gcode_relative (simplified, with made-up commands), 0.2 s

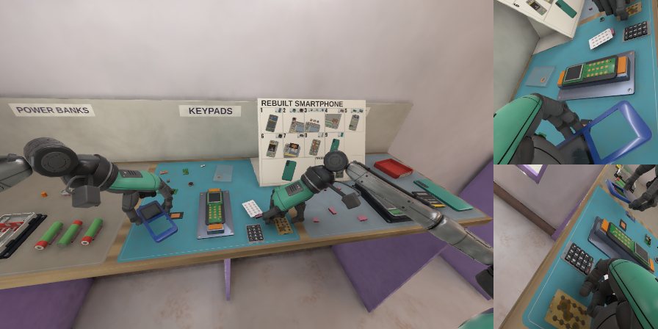R 442 -251 1, 1 0 -100, 17 99 0, 28, tips 16 17 107, 16 77 107, 6 44 74, -10 41 66, -21 39 59. L 523 72 58, 0 0 -100, -44 90 0, 47, tips 15 -14 124, 24 -76 126, 6 -76 125, -10 -43 56, -22 -42 51. Base. Camera 169 -30 414, 78 -29 -55, -32 -95 6

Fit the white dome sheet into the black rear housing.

T1 G91 G1 X7.8 Y6.7 Z16.8 A0.0 B0.1 C3.5 S27.7
T2 G91 G1 X0.0 Y0.0 Z0.0 A0.0 B0.0 C0.0 S31.3
